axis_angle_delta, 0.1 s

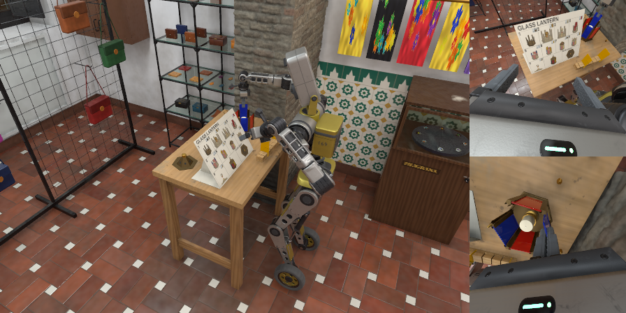R 571 -338 159, -1 0 -100, 46 -89 0, 2. L 205 335 406, 66 -41 -63, -58 -81 -9, 110. Base. Camera -295 1506 1223, 36 -72 -59, -89 -45 -1

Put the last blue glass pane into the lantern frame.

right position: 0.0 0.0 -2.5; rotation: 0.09 -1.00 -0.03 0.1; gripper: 0.0
base: 0.0 0.0 0.0
